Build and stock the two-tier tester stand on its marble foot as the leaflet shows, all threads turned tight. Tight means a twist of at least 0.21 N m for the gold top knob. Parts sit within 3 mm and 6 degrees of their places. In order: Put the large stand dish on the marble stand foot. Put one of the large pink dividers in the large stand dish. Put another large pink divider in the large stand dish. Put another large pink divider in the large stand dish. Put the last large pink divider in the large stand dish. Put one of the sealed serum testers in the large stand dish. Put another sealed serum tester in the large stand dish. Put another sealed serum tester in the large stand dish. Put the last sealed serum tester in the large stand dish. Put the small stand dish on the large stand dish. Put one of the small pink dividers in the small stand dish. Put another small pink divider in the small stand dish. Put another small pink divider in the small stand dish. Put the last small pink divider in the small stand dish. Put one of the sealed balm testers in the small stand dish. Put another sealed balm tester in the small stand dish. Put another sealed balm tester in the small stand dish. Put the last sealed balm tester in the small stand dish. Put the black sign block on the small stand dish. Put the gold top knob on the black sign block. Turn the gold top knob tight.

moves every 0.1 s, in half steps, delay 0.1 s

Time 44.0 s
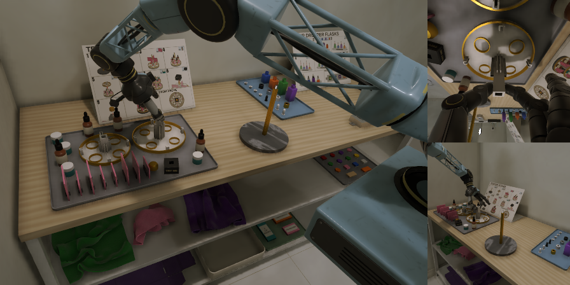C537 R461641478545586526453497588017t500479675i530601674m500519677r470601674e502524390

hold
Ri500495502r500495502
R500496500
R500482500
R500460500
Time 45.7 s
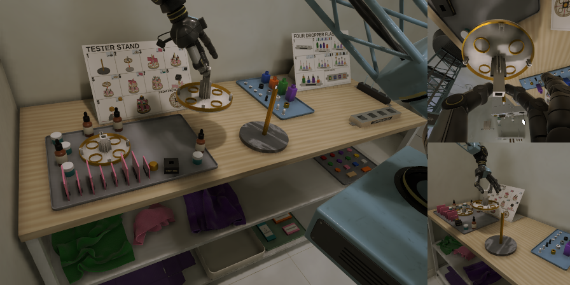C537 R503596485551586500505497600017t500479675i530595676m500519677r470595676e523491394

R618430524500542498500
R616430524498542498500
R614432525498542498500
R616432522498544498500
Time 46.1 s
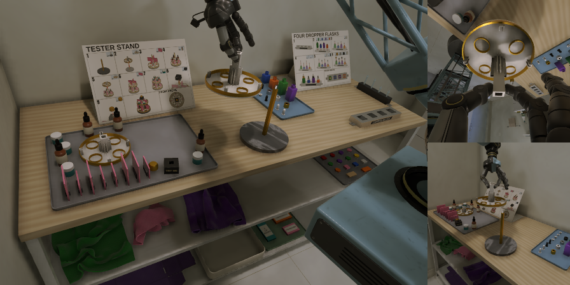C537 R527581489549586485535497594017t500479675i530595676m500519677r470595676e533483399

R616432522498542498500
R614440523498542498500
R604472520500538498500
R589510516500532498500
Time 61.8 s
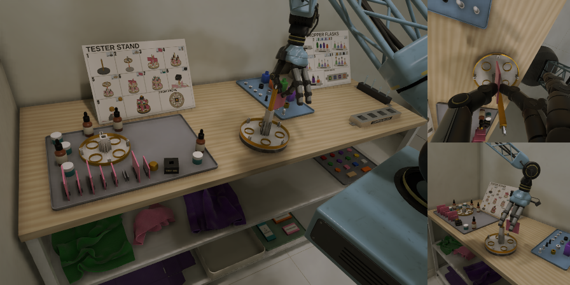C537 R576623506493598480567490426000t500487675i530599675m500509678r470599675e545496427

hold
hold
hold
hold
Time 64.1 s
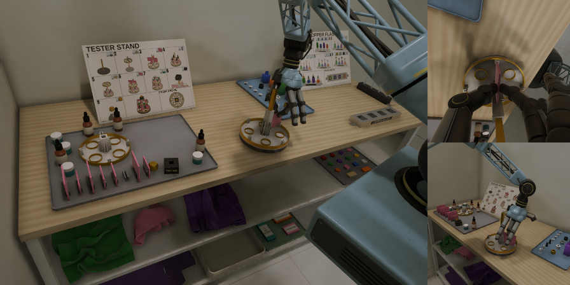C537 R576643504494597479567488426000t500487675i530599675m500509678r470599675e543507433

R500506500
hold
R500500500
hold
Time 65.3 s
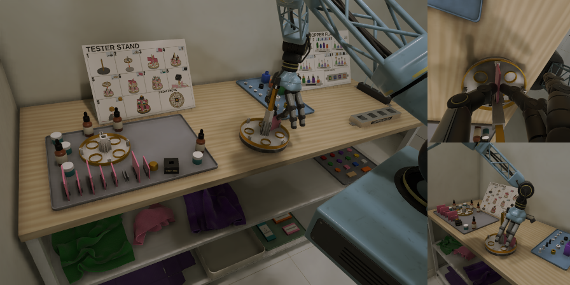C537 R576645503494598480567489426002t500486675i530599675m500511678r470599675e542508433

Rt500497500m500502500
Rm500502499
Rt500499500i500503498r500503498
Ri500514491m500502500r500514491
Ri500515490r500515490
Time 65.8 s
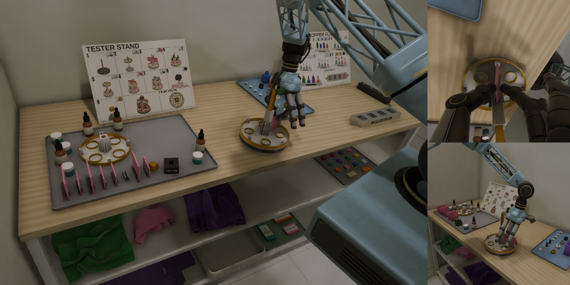C537 R576646503494598480567489426006t500483675i530600675m500512677r470600675e542508433

Ri500516489m500502500r500516489
Ri500513490m500501500r500513490
Ri500510492m500501500r500510492
hold
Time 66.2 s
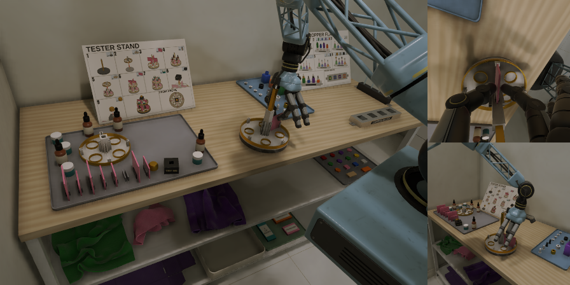C537 R576646503494598480567489426008t500483675i530618662m500514678r470618662e542508433

R500490500
R500472502r500502499
R495440509i500501499
R487408520e500464474
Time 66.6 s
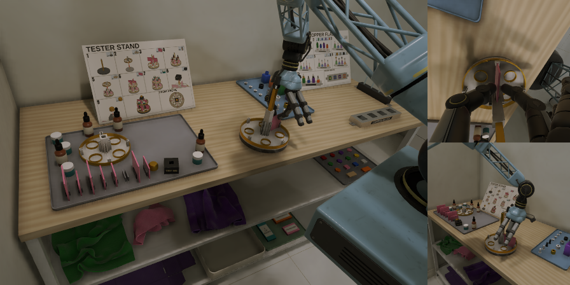C537 R576643503494598480567489426008t500483675i530624658m500515678r470625657e542506432

R478386529
R474376534r500502498
R468374529500498500500
R452380517500492500500
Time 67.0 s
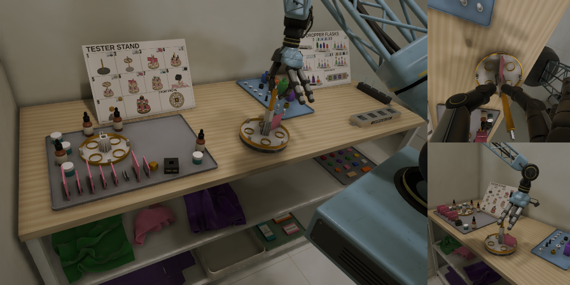C537 R572621509494598480567489426008t500483675i530624657m500515678r470623659e544497426

R426404494500482500500
R404444463498474500500e467472440
R392484436498468500500
R389514425500466500500
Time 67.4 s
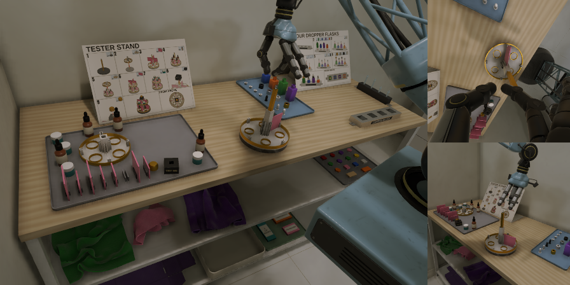C537 R559601508496598480574489434008t500483675i530624657m500515678r470623659e541489417

R394528420500466500500
R396532418500466500500
R394532420500466500500
R394532418500466500500e459504437
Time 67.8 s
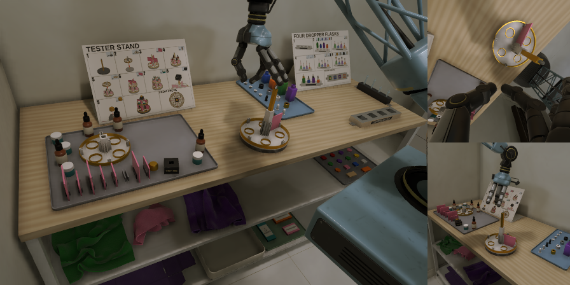C537 R536606492501598480588489454008t500483675i530624657m500515678r470623659e533486402

R396532420500466500500
R396532418500466500500
R396530420500466500500
R396532420500466500500
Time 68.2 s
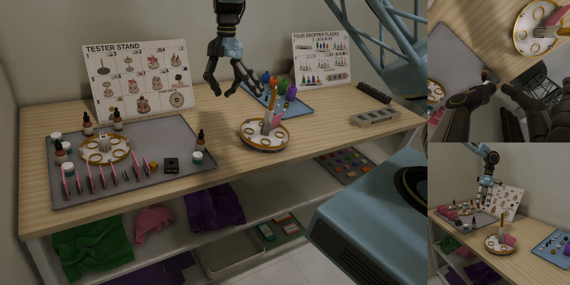C537 R514613475507598482597489477008t500483675i530624657m500515678r470623659e525486389

R396532420500466500500
R396532418500466502500e466520446
R396530420500466502500
R396532420500468500500
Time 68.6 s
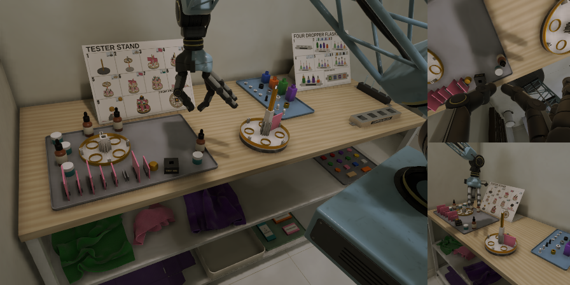C537 R492619458511598484599489502008t500483675i530624657m500515678r470623659e518489378

R396532420500468500500
R396532420500466502500
R398532419500466502500
R400536423500468502500e466540460
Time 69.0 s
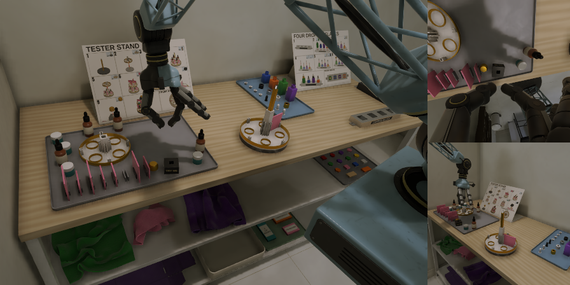C537 R470626442515598487596489526008t500483675i530624657m500515678r470623659e511495368

R416548435498474502500e465546468
R443564455498482502500
R473564478500490502500
R491548493
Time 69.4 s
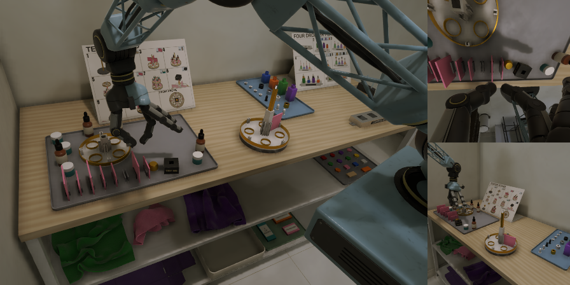C537 R452636428517598490589489545008t500483675i530624657m500515678r470623659e504505362

R500526498
hold
R502502502
hold
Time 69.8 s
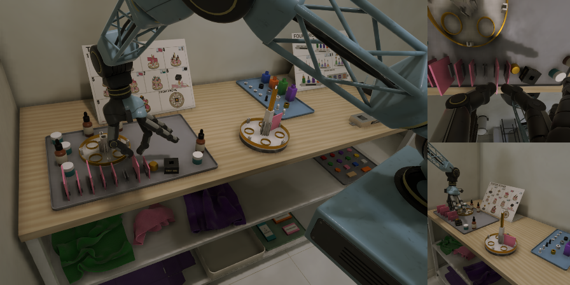C537 R451643427517598491588489546008t500483675i530624657m500515678r470623659e502509362

hold
hold
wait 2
R500516500
R500532500
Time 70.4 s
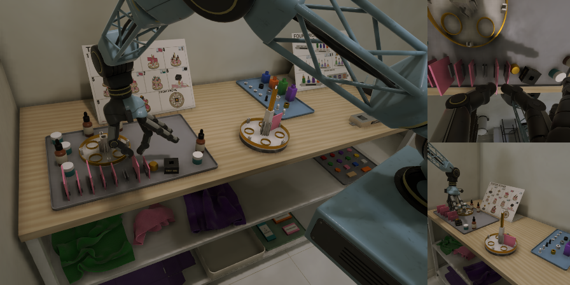C537 R451643427517598491588490546008t500483675i530624657m500515678r470623659e502509363

R500536500
R500528500500500502500
R500514500
hold
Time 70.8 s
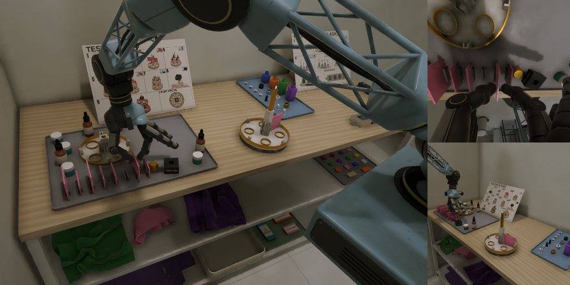C537 R451650427516598491588490546008t500483675i530624657m500515678r470623659e500512364

hold
hold
Rt500503500m500497500r500502498
Rt500504500m500496500
Rm500496500
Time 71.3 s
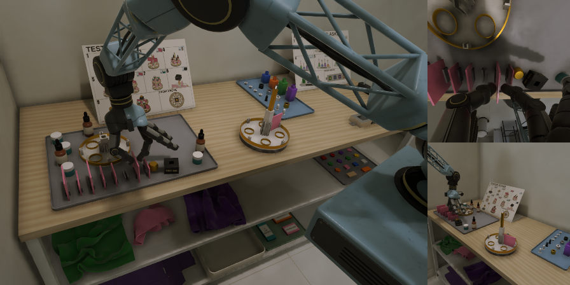C537 R451650427516598491588490546006t500484675i530624657m500513678r470623659e500512364

Rt500504500m500496500
Rt500499500m500499500
R500500500t500503498i500498502m500493497r500501499
Rt500507497i500494505m500487494r500497502
Rt500511495i500493506m500484492r500493505
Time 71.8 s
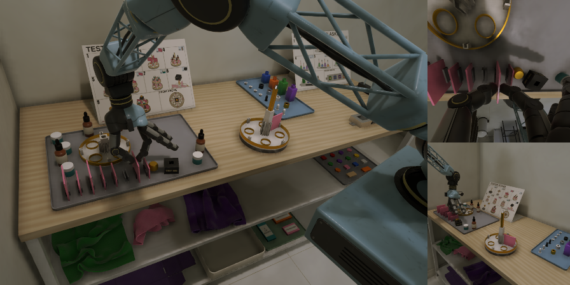C537 R451650427516598491588490546000t500486675i530624658m500510678r470621660e500512364

Ri500492506r500492506
Ri500492506r500495504
Ri500492506r500498501
Ri500492505
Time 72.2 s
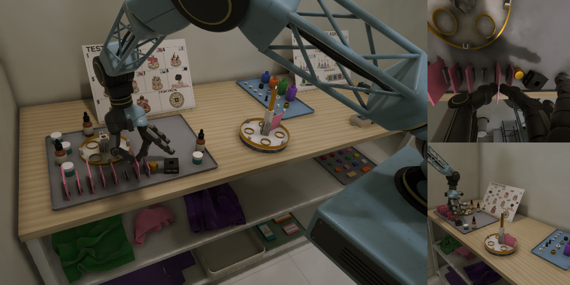C537 R451650427516598491588490546000t500487675i530614665m500509677r470609670e500513364

Ri500492505r500499500
R500490500i500492505r500495503
R500472500i500492505r500493504
R502442502i500492504r500493504
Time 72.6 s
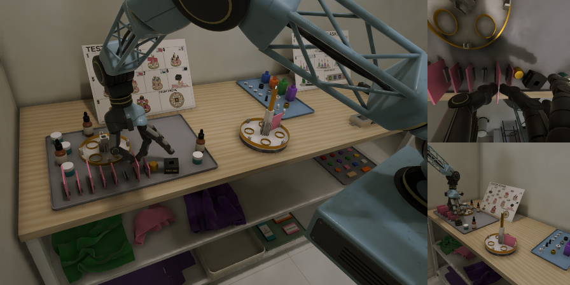C537 R451649427516598491588490546000t500487675i530604672m500509677r470606671e500512364

R505410503
R525402521500498500500i500495502r500496502
R559418548498494498500
R587444573498492498500e536452529
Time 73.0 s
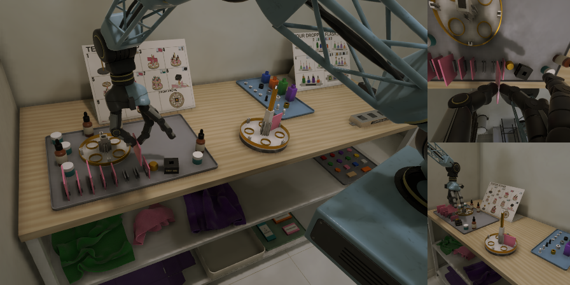C537 R454632430515598491588490547000t500487675i530597675m500509677r470600674e505502362

R601460585500492498500i500498501r500498501e535458536
R604466582500492498500e534462540
R605468584500490498500e534464544
R607470586500490498500e537468545
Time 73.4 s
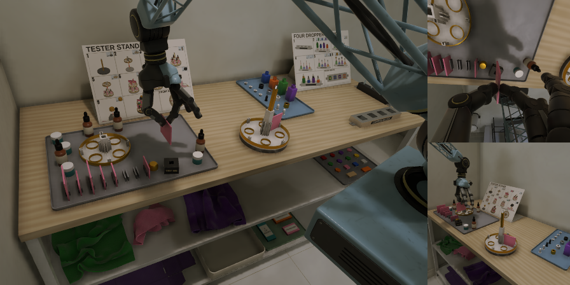C537 R475623447517598491585490552000t500487675i530595676m500509677r470598675e513492370

R605468584500490498500e537470545
R605468584500492498500
R605468584502492498500
R605470586502490498500
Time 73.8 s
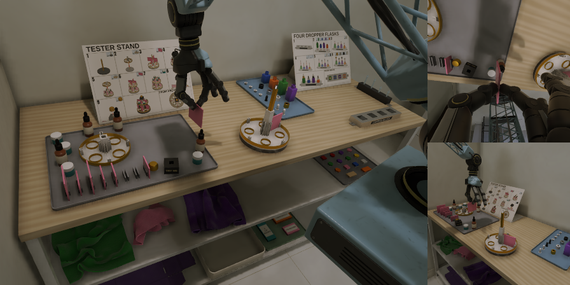C537 R497617464518598492581490558000t500487675i530595676m500509677r470598675e521485380

R605468584500490500500
R602476583500492500500
R598484577500494500500
R592496570502494498500
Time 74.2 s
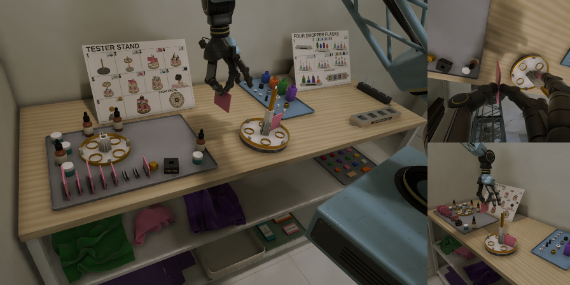C537 R519611482518598494577490563000t500487675i530595676m500509677r470598675e530481391

R585510563502494498500e518510544
R578522556e512516545
R571528549e513518547
R565532544e514518544
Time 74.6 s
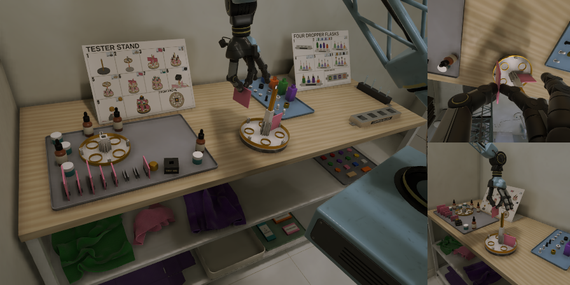C537 R537614495519598494575489566000t500487675i530595676m500509677r470598675e535482401

R558538536500498500500e512522543
R551540533
R549540532
R544536526
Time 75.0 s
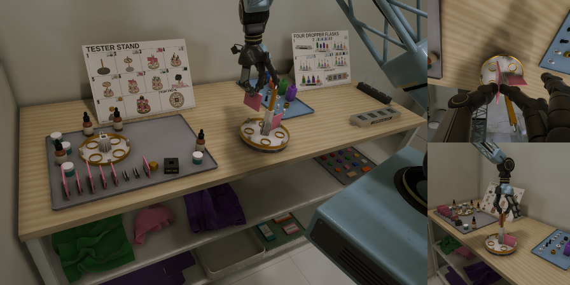C537 R549622502519598494574490566000t500487675i530595676m500509677r470598675e538487410

R533526520
R518514512
R509506505
R502502500502500500500
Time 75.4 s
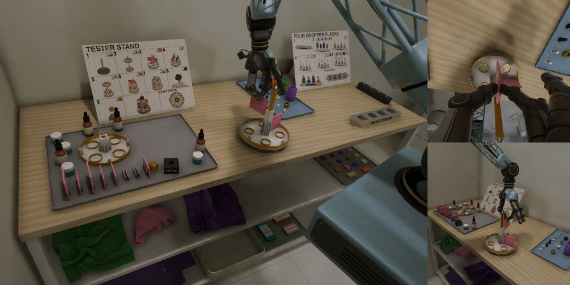C537 R555627506519598494574490566000t500487675i530595676m500509677r470598675e540490417

hold
hold
hold
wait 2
R503506495
